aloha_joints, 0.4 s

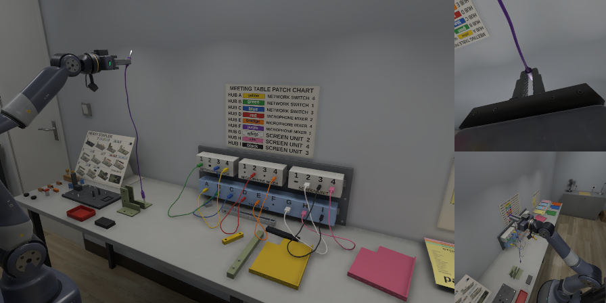R joints 9 -2 50 4 38 -3, 508 -58 670, 99 -11 6, 11 99 0, 12. Torso joints 337. Base. Camera -264 -902 640, 85 45 -29, 47 -89 -1
[0.152, -0.030, 0.871, 0.073, 0.668, -0.056, 0.11, 0.337, 0.000, 0.000, 0.000]

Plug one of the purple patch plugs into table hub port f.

[0.151, -0.030, 0.871, 0.073, 0.668, -0.056, 0.00, 0.337, 0.000, 0.000, 0.000]
